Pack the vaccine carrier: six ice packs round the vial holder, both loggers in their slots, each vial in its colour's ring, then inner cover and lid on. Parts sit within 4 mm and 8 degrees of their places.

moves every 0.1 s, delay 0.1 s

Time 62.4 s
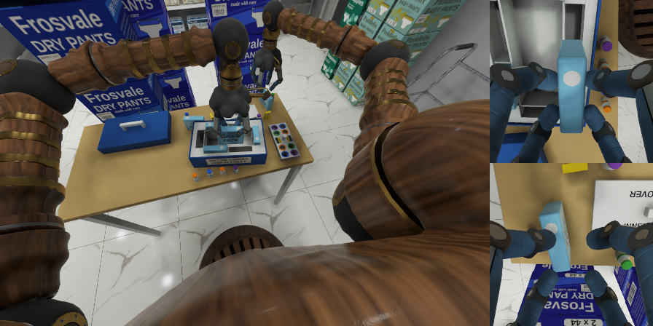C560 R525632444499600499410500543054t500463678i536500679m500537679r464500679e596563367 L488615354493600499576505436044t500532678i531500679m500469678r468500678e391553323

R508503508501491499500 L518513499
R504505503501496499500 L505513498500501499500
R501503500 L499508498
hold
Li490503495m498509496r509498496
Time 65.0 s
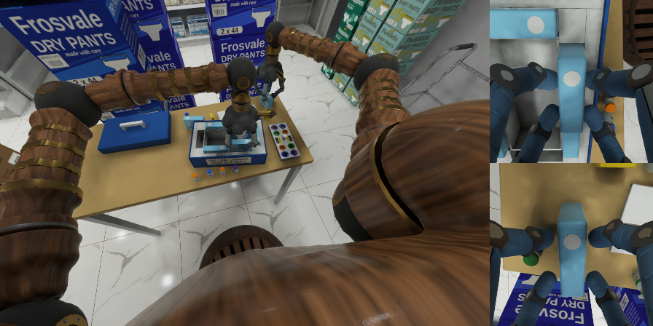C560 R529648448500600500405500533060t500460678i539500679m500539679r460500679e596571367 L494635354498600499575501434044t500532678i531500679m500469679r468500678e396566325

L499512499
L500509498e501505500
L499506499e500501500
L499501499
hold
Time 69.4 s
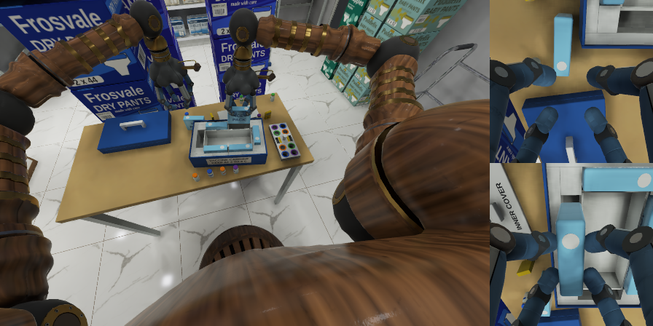C560 R493621387493600499434495425045t500467678i531500679m500531678r469500679e600560366 L428620398500600499575499434054t500537679i537500679m500463679r463500679e371558311

hold
Ri490498496m498492497 L500499498501500500500
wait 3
R500498498
hold
hold
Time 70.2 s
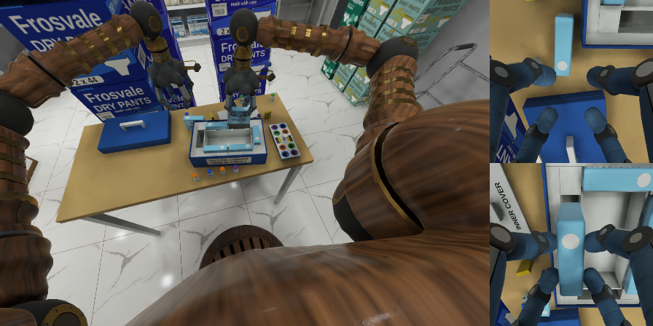C560 R493621387493600499434495425045t500467678i531500679m500531678r469500679e599561366 L429620398500600500575500434054t500537679i537500679m500463679r463500679e370558311

hold
R500505499
R500511499500501500500
R500512498
R500509498
R501507498e500504500
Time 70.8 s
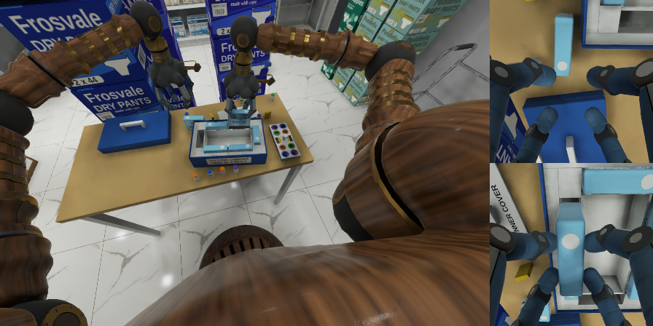C560 R493625387493600499433494426045t500467678i531500679m500531678r469499679e600563366 L429620398500600500575500434054t500537679i537500679m500463679r463500679e370558311

R502506499e500503500
R501505499e500503500
R499506499
R497509499501500497500
R495513498501500495500
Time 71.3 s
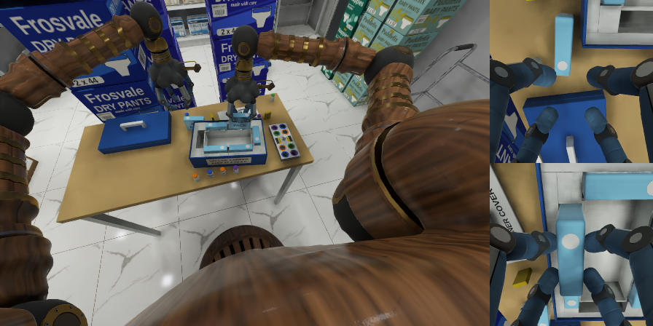C560 R494630387493600499433494426045t500467678i531500679m500531678r469499679e600566365 L429620398500600500575500434054t500537679i537500679m500463679r463500679e370558311

R495515499501500496500
R497516498500500497500
R498514498
R499512499
R500509499e497504501
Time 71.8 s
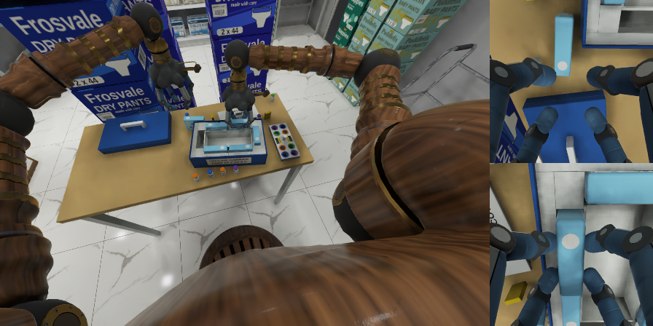C560 R492639387499600499433499426045t500467678i531500679m500531678r469499679e595569368 L429621397500600500575500434054t500537679i537500679m500463679r463500679e370558310

R500505499
hold
R500499498
Ri490497495m498493497r509502495
hold
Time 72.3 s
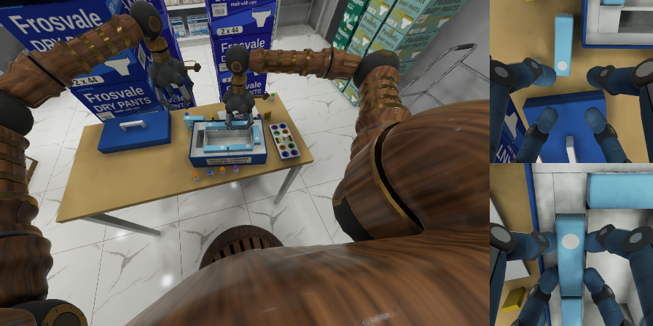C560 R492642387499600499433499426045t500467678i531500679m500531678r469499679e595569367 L429620398500600500575500434054t500537679i537500679m500463679r463500679e370558311

hold
Lt500496503i499499502m500501502r501500502
Lt500468498i496497504m500504505r503499506
Lt500445487i496496508m499505509r504497510
Lt500446480i502496509m499498509r499497509
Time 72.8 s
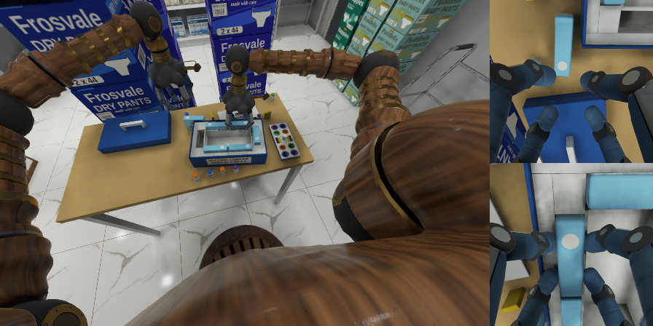C560 R492642387499600499433499426045t500467678i531499678m500531678r468500678e595569367 L429620398500600500575500434034t500518680i536498683m500464683r463499683e370558311

Lt500466482i496497504m499505503r505498503
Lt500485490i494498500m500506500r506499500
Lt500496497i494499499m500505500r505500500
Lt500503502i495501496m500507496r505501497
Lt500510508i494503483m501509483r507502483
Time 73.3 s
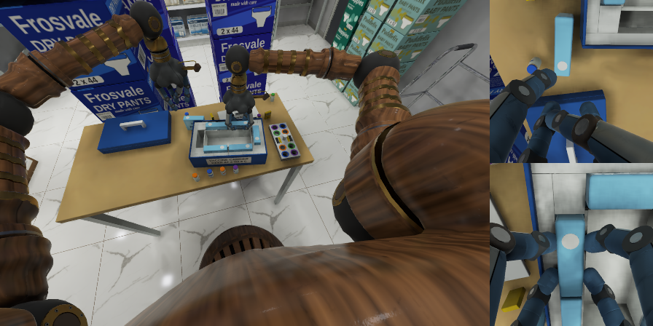C560 R492642387499600499433499426045t500467678i531499678m500531678r468500678e595569367 L429620398500600500575500434000t500475662i530495688m499467690r469497689e370558311

Lt500516511i498504461m501508459r504503460
Lt500521514i508504452m501496450r492502450
Lt500520512i512503464m501496457r487501463
Lt500514509m500501472
Lt500506503i505500494m500496493r495501494
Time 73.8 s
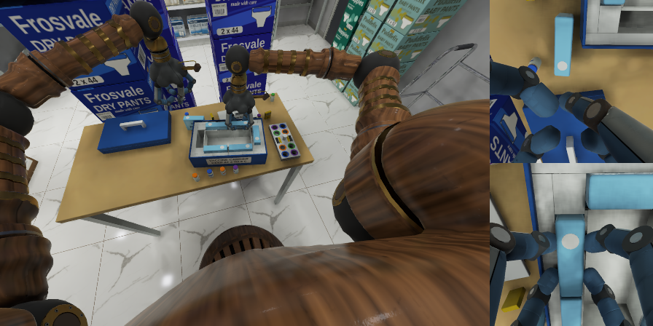C560 R492642387499600499433499426045t500467678i531499678m500531678r468500678e595569367 L429620398500600500575500434008t500496676i531500636m500469636r469499635e370558311

Lt500503502m500498498
Lt500504502m500502501r499500499
Rt500506497r509502497 Lt500504502m500502501
Lt500504502
Lt500504502m500502501
Lt500504501
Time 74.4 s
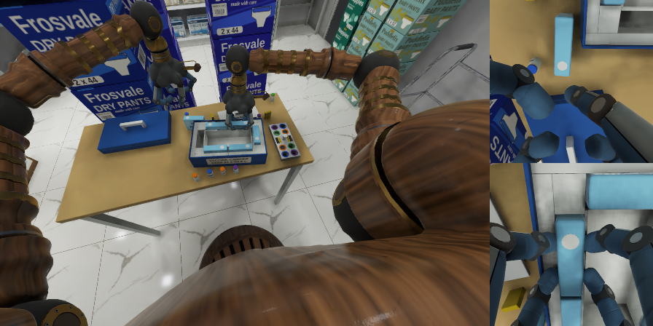C560 R492642387499600499433499426045t500467678i531499678m500531678r468500678e595569367 L429620398500600500575500434015t500503680i534500632m500468634r466500632e370558311

Lt500504501
Lt500504501m500501501
Lt500504501
Lt500504501m500500501
Lt500504501m500500502
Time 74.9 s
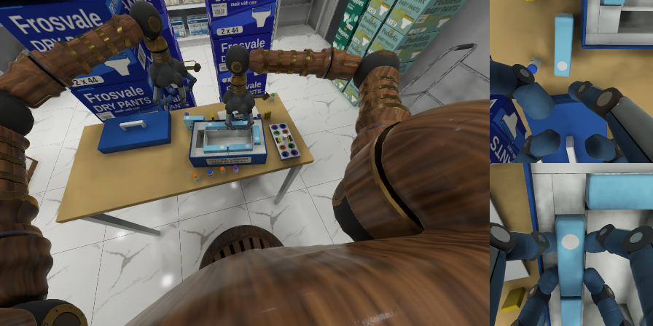C560 R492642387499600499433499426045t500467678i531499678m500531678r468500679e595569367 L429620398500600500575500434021t500510682i534500632m500470636r466500632e370558311

Lt500504501
Lt500504501
Lt500504501m500500502
R499499499t500505498i493498497m498495498r507502497 Lt500514503m500498505
Rt500502499i498499499m499498499r502501499 Lt500514503m500498505
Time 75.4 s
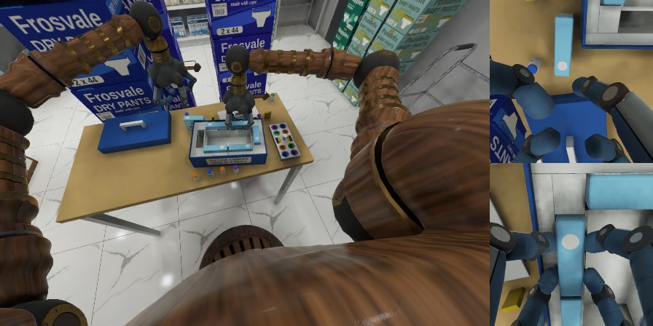C560 R492642387499600499433499426045t500467678i531499678m500531678r468500679e595569367 L429620398500600500575500434027t500516684i534500632m500470638r466500632e370558311

Rt500499500i501500500m500501500r499500500 Lt500514502m500498505
Rt500498500i501500500m500501500r498500500 Lt500514501m500498505
Rt500498500i501499500m500502500r498500500 Lt500514501m500498505
Ri501499500r498500500 Lt500514500m500498505
R500497499t500499500 L500499499500499500500t500514500m500498505
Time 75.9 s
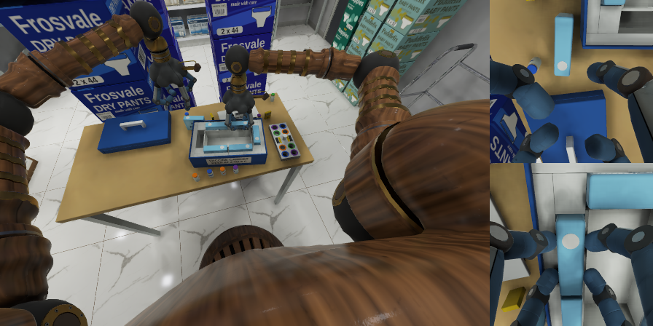C560 R492642387499600500433499426049t500465678i533500679m500533678r466499679e595570368 L429620398500600500575500434054t500541687i534500632m500467647r466500632e370558311

R502490500 L501501500500495500500t500514499m500498505
R506481504 L503503501500489500500t500514498m500498505
R515472512i501500500r499500500 L506506502500482500500t500514498m500497505
R524467519501500499500i503500500m500502500r498501500e514481495 L508509504500477500500t500514497m500497505e510504508
R529467523i503501500e514479493 L509511505500475500500t500512497m500497505e511504508
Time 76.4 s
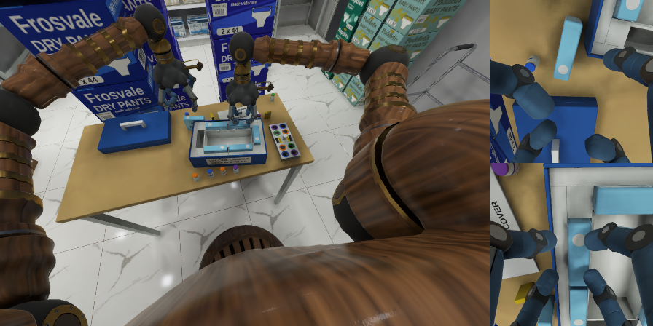C560 R499631393500600500433500426051t500464678i534499679m500535678r464499679e600563366 L431623399500600500590500456083t500565684i534500632m500462656r466500632e373559313

R529469524t500499501e515483492 L509511504501474500500t500506497m500497505e509506508
R526475522e510487494 L507511503501476500500t500499497m500497505
R522481518m500501500 L504510501501480500500t500495498m500496504
R515491512 L502508500500486500500t500494498m500496504
R508499506 L501506499500492500500t500494498m500496504
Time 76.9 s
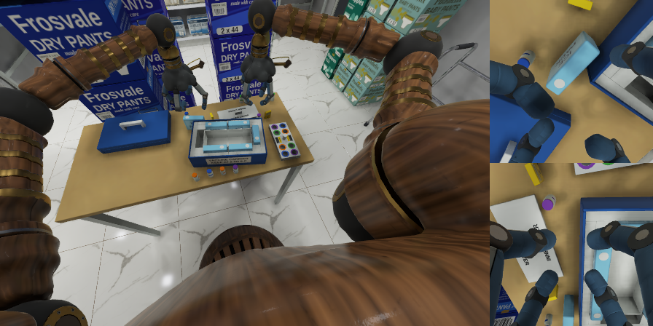C560 R512619404500600500433500426054t500463679i537500679m500536678r463500679e607556361 L434628401500600500600500497090t500566680i534500632m500457663r466500632e376562315

R503502502 Lt500498499m500496504
R501500500 L499500498501499500500m500496504
Lm500496504
Lt500501500m500496504
Lm500496504
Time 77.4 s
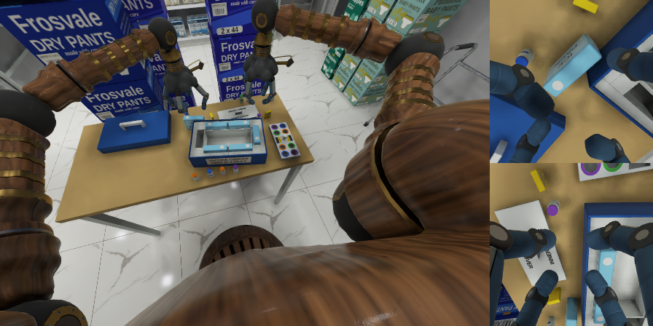C560 R513619405500600500433500426054t500463679i537500679m500537679r463500679e608557361 L435630401500600501600500500095t500564679i534500632m500450670r466500632e375563315

Lm500495503
Lm500495503
Lm500495503
Lm500495503
Lm500495503
Lm500495503
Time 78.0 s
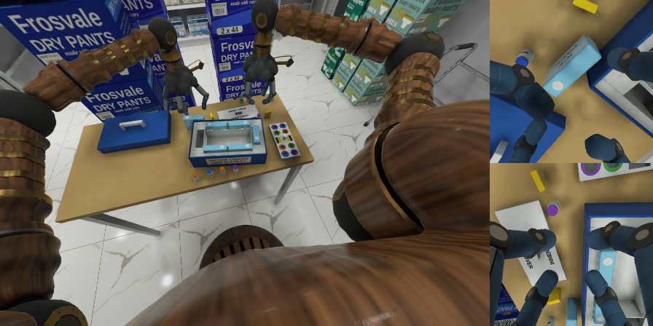C560 R513619405500600500433500426054t500463679i537500679m500537679r463500679e608557361 L435630401500600501600500500104t500565679i534500632m500441676r466500632e375563315

Lm500495503
Lm500496502
hold
hold
L499507500
L498515500
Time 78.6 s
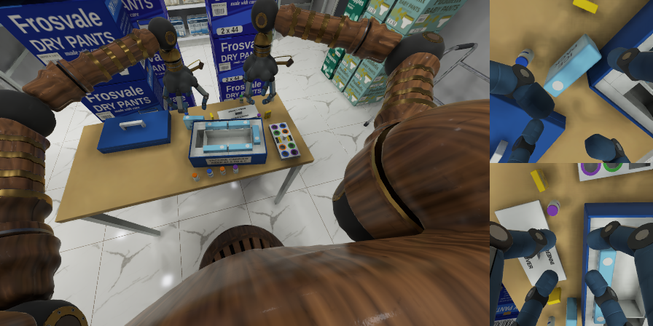C560 R513619405500600500433500426054t500463679i537500679m500537679r463500679e608557361 L435630402500600501600500500110t500565679i534500632m500436679r466500632e375563315

L499521499e504510503
L499522499500500499500e502511500
L499522498e502513500
L500522498
L500519499
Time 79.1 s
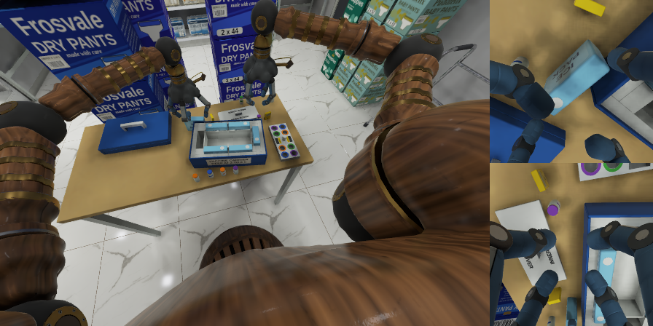C560 R513621405500600500433500426054t500463679i537500679m500537679r463500679e608557361 L434644402500600500600500500110t500565679i534500632m500435679r466500632e376570314

L499512499
L499506498
hold
hold
hold
L500499499
